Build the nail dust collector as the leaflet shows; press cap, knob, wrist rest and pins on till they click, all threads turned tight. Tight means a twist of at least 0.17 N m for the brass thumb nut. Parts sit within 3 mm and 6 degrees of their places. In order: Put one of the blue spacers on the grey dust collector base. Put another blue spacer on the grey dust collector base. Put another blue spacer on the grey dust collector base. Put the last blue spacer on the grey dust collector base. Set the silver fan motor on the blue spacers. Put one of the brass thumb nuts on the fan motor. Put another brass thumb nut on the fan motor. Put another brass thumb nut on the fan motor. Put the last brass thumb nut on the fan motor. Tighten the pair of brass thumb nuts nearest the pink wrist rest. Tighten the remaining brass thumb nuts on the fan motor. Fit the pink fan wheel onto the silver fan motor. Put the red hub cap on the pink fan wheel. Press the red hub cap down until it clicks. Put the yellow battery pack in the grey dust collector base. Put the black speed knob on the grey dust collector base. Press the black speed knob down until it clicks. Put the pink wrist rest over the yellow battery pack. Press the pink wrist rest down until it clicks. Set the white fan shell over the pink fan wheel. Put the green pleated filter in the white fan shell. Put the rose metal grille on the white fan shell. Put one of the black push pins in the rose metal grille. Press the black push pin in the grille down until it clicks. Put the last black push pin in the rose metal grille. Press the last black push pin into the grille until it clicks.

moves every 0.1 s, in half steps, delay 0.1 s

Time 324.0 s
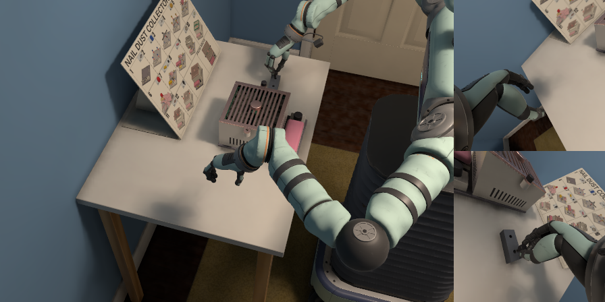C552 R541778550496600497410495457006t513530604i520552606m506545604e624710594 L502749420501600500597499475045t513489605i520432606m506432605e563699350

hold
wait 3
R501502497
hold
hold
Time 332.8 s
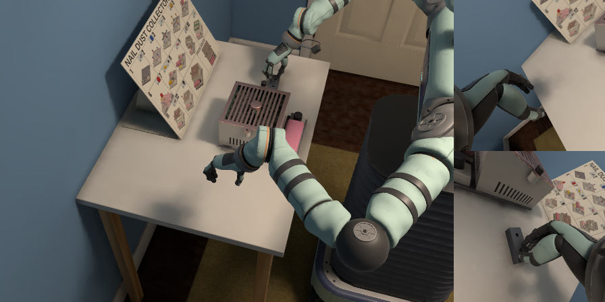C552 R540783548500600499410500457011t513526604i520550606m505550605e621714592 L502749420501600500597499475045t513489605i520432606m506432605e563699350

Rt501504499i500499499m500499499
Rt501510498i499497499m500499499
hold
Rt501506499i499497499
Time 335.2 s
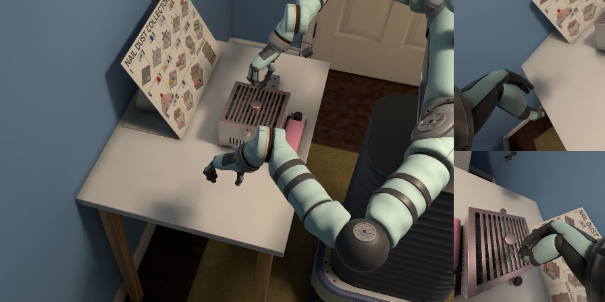C552 R525748501500600499410500457008t513528604i520548605m506549605e587704573 L502749420501600500597499475045t513489605i520432606m506432605e563699350

R469494396
R472514406
R479538423
R487544455
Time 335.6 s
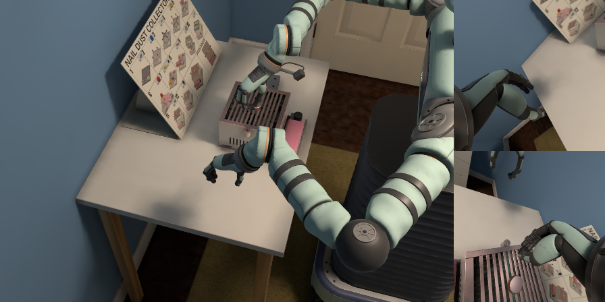C552 R517748478501600500410500457008t513528604i520548605m506549605e574704554 L502749420501600500597499475045t513489605i520432606m506432605e563699350

R497538486
R503522501
hold
hold
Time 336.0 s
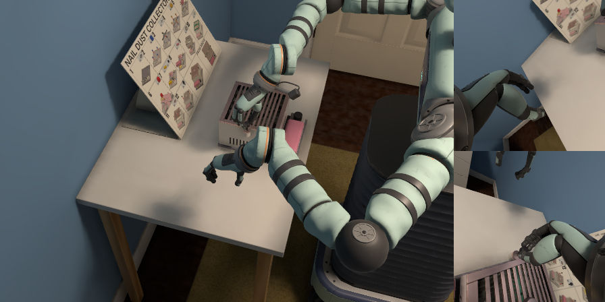C552 R515755472500600499410500457008t513528604i520548605m506549605e573709548 L502749420501600500597499475045t513489605i520432606m506432605e563699350

hold
hold
R501502502
hold
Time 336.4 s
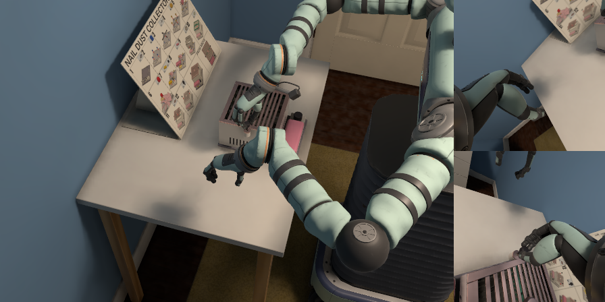C552 R515755472500600499410500457008t513528604i520548605m506549605e573709548 L502749420501600500597499475045t513489605i520432606m506432605e563699350

hold
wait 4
R504500503
hold
R504502503
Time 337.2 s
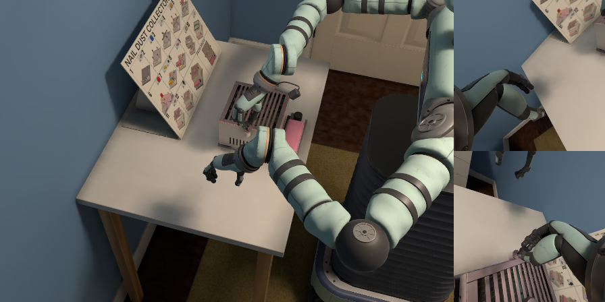C552 R515755472500600499410500457008t513528604i520548605m506549605e573709548 L502749420501600500597499475045t513489605i520432606m506432605e563699350

hold
hold
R504500503496500502500
R506502506493500504500
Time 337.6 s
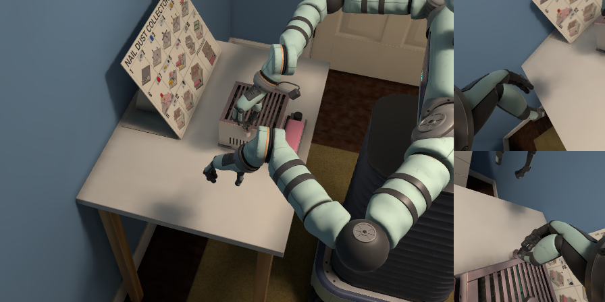C552 R515755472500600499410499457008t513528604i520548605m506549605e573709548 L502749420501600500597499475045t513489605i520432606m506432605e563699350

R505504504493500504500
R504506503
R501508502
R501508502
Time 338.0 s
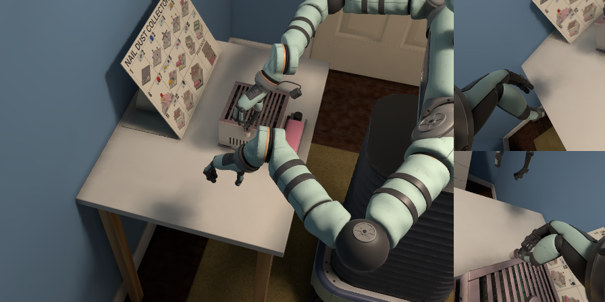C552 R516756473498600495410496457008t513528604i520548605m506549605e574711550 L502749420501600500597499475045t513489605i520432606m506432605e563699350

R503506501
R503506501500498500500
R503506501500484500500t502509498m499495498
R502504504500472500500
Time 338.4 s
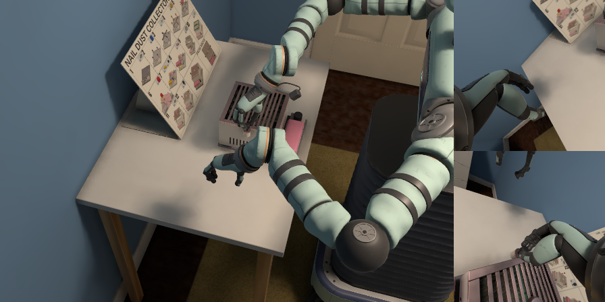C552 R516758472498600495411496455008t513528604i520548605m506549605e574712550 L502749420501600500597499475045t513489605i520432606m506432605e563699350

R502504504500480500500
hold
hold
R503504501500484500500t501511496i499494497
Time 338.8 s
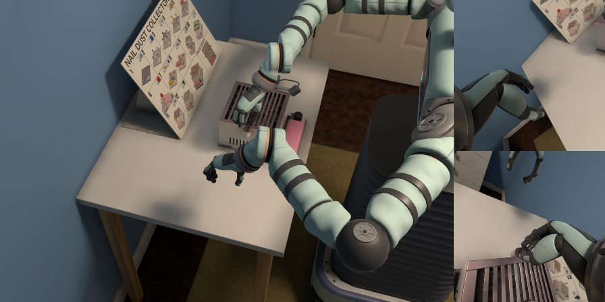C552 R516758473499600495417496445008t514527604i520548605m505548605e575712551 L502749420501600500597499475045t513489605i520432606m506432605e563699350

R503506501498470501500t501513495i499493497
R501508502498464501500t501514495i499492497m500494497
R501508502500464500500
R503508501500464500500
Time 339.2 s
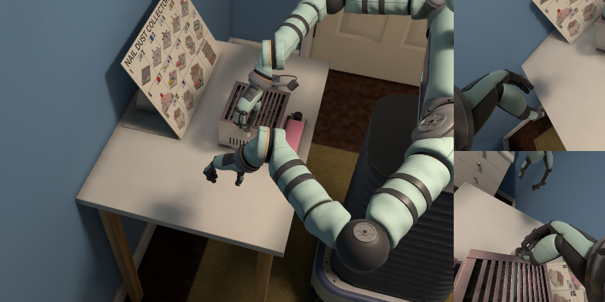C552 R516758473499600494430496428007t514528604i520548605m505548605e575712552 L502749420501600500597499475045t513489605i520432606m506432605e563699350

R503508501500462500500
R503508501500462500500
R503508501500466500500
R503506501500478500500
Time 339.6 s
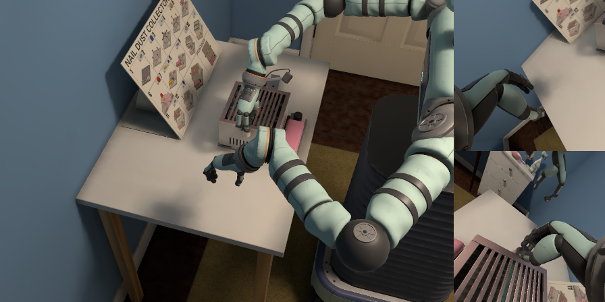C552 R516759473501600495450496414007t514528604i521548605m505548605e575713550 L502749420501600500597499475045t513489605i520432606m506432605e563699350

R503504501
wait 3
R503502501t500510497i498494498m500496498
Rt500503499i499498499m500499499
Rt500499500i500501500m500501500
Rt500499500i500501500m500501500
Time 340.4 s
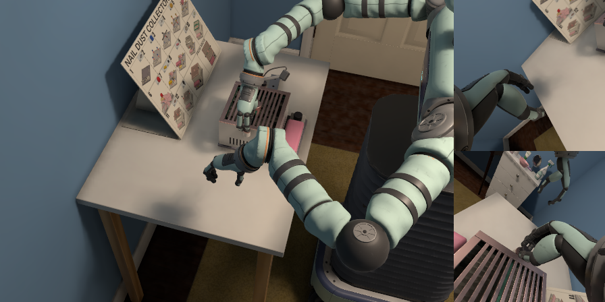C552 R515759473501600495459496409009t514527604i520549605m505549605e574714548 L502749420501600500597499475045t513489605i520432606m506432605e563699350

Rt500498500i500502500m500502500
Rt500498500i500502500m500503500
Rt500494500i500508500m500508500
Rt499493500i500509500m500509500
Rt499495500
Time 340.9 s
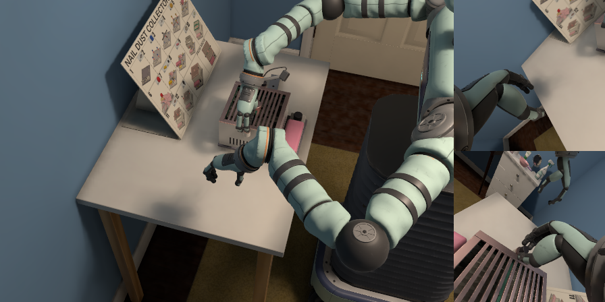C552 R515759473501600495459496409018t514523604i521554605m505554605e574714548 L502749420501600500597499475045t513489605i520432606m506432605e563699350

hold
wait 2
R504500503i499500500
R503498501
R503498501
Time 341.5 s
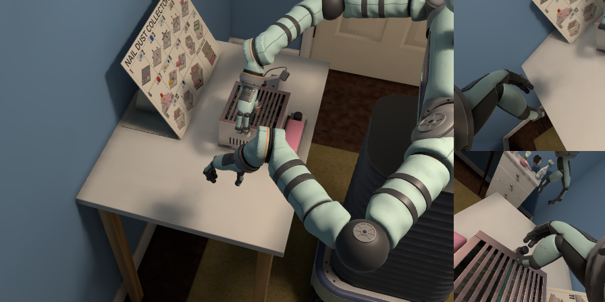C552 R515759473501600495459496409028t513519604i521559605m505560605e574714549 L502749420501600500597499475045t513489605i520432606m506432605e563699350

R503494501
R503488501
R503484501
R504482503
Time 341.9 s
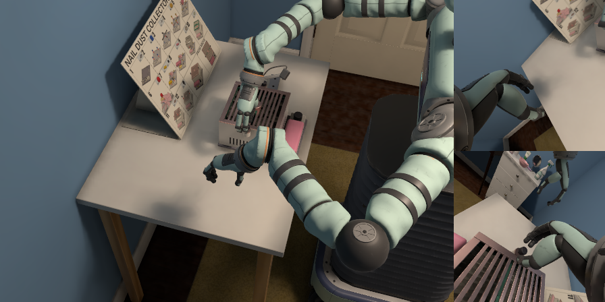C552 R516757473501600495459496409028t513519604i520559605m505560605e574713549 L502749420501600500597499475045t513489605i520432606m506432605e563699350

R504488503
hold
hold
hold
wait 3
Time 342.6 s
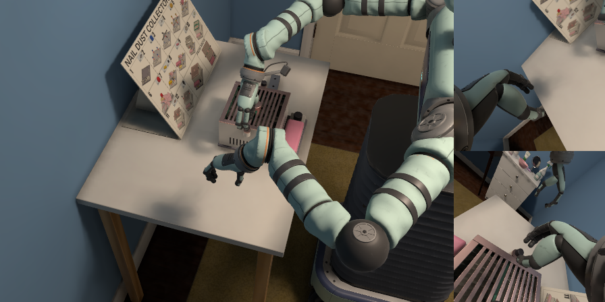C552 R516755473501600495459496409028t513519604i520559605m505560605e574712549 L502749420501600500597499475045t513489605i520432606m506432605e563699350

R502502499505500502500
R502504499509500504500t501512498i500495499m500495499
R502502499506500503500t500501500i500499500m500499500
Rt500503501i500496501m500496501
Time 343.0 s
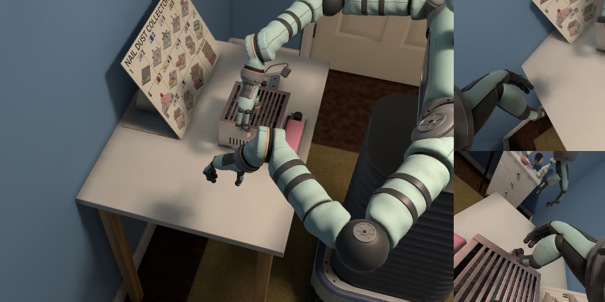C552 R515755472500600499459499409021t513524603i520557605m505558604e573711548 L502749420501600500597499475045t513489605i520432606m506432605e563699350

Rt499500501i500497501m500497501
Ri500496500m500496500
Rt500504500i500494500m500495500
Rt500504500i500494500m500495500
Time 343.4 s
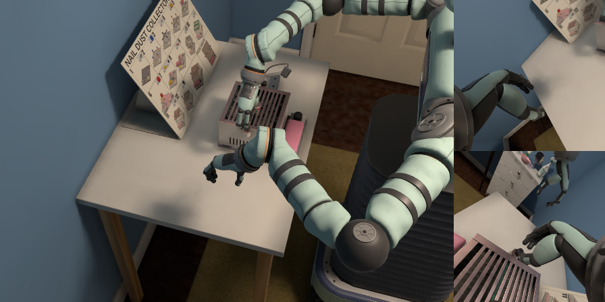C552 R515755472500600499459499409017t513524604i520554605m505554605e573711548 L502749420501600500597499475045t513489605i520432606m506432605e563699350

Rt500504500i500495500m500495500
Rt500504500i500496500m500495500
Rt500504500
Rt502520492i498489496m500490495
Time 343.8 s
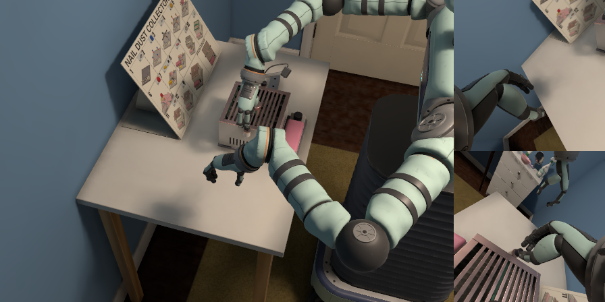C552 R515755472500600499459499409007t513529604i520548606m505548605e573711548 L502749420501600500597499475045t513489605i520432606m506432605e563699350

Rt500501500i500499500m500499500
Rt500498501
R503504501i501503501
R503508501
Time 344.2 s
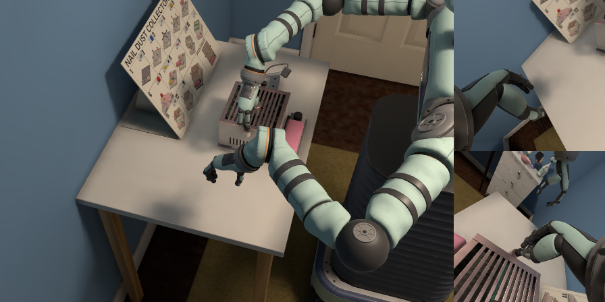C552 R515755472500600499459499409001t513533604i520546606m505546605e573711548 L502749420501600500597499475045t513489605i520432606m506432605e563699350

R503510501m500501500
R503508501
R503508501
R503510501
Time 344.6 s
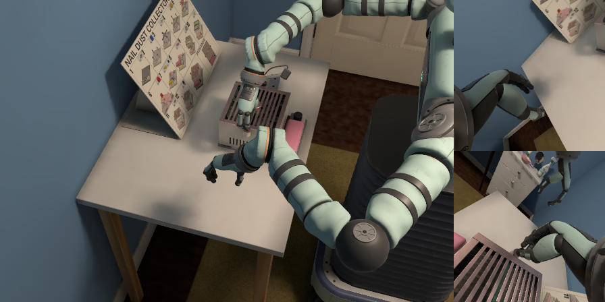C552 R515756472500600499459499409003t513531605i520547606m505546605e573711548 L502749420501600500597499475045t513489605i520432606m506432605e563699350

R503512501
R503514501502500499500t499500500m501501501
R504518503
R504520503m501502501
